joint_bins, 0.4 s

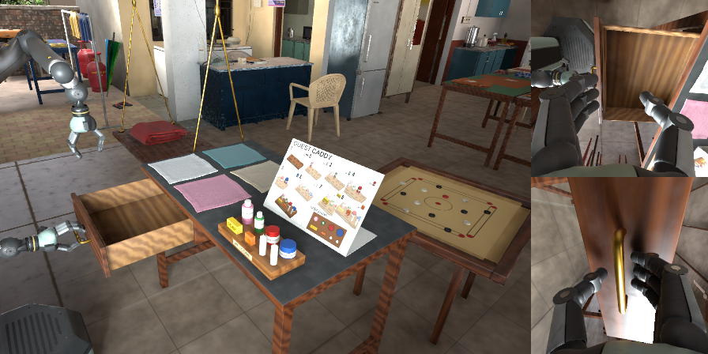R joints -23 11 -65 92 66 13 8, 330 -27 692, 99 2 -17, 17 2 99, 38, tips 0 -27 145, 23 25 147, 0 28 147, -23 24 146. L joints 124 24 -110 119 -70 24 4, 437 79 995, 1 -1 -100, 100 0 1, 60, tips 0 40 145, 23 -38 147, 0 -38 146, -23 -38 147. Torso joints 681. Base. Camera 187 -1385 1565, 55 70 -45, 80 -60 4

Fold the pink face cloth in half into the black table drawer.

126 134 125 133 126 129 127 72 128 129 128 128 128 128 128 127 128 128 128 128 128 128 128 128 128 128 128 123 128 128 128 128 128 128 128 128 128 128 128 128 128 128 128 128
